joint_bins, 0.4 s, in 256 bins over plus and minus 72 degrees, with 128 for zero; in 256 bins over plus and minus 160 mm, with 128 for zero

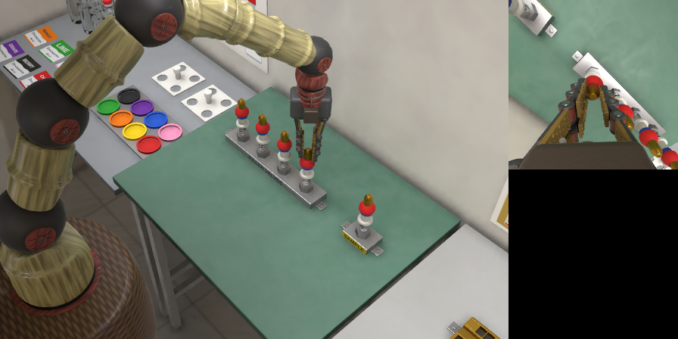R joints 7 27 22 81 0 51 126, 673 -80 162, 0 0 -100, -73 68 0, 19. Torso joints 273. Base. Camera -88 -809 1203, 43 53 -73, 76 -65 -3

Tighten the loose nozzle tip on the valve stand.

128 128 128 128 129 128 192 65 128 128 128 128
